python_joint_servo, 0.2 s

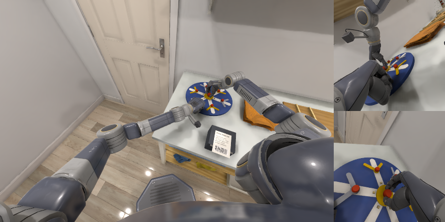R joints 66 71 -87 71 65 -51 11, 589 -423 36, -1 1 -100, 100 -6 -1, 19, tips 15 29 124, 24 62 125, 6 64 125, -10 41 58, -21 41 52. L joints -18 55 -76 53 16 -12 40, 490 -324 20, 25 -48 -84, -39 74 -54, 0, tips 21 -44 80, 17 -51 125, 6 -43 74, -10 -40 66, -22 -38 60. Torso joints 582. Base. Head -12 53. Camera 105 -18 585, 59 -12 -80, -21 -98 0
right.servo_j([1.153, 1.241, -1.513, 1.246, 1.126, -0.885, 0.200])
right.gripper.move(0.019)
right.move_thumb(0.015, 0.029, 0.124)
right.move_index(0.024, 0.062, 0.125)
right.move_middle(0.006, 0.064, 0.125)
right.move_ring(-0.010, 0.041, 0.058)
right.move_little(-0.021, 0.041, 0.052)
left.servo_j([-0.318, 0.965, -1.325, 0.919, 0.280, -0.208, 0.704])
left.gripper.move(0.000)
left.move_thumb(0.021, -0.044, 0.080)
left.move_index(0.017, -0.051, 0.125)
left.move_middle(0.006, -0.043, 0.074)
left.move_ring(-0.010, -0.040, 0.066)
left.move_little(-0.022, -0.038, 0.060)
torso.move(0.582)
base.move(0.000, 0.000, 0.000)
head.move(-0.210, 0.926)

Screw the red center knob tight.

right.servo_j([1.101, 1.206, -1.492, 1.314, 0.782, -1.046, 0.751])
right.gripper.move(0.004)
right.move_thumb(0.016, 0.042, 0.121)
right.move_index(0.022, 0.056, 0.123)
right.move_middle(0.006, 0.057, 0.122)
right.move_ring(-0.011, 0.042, 0.057)
left.servo_j([-0.320, 0.965, -1.327, 0.914, 0.281, -0.208, 0.704])
left.move_index(0.017, -0.053, 0.125)
left.move_ring(-0.010, -0.041, 0.066)
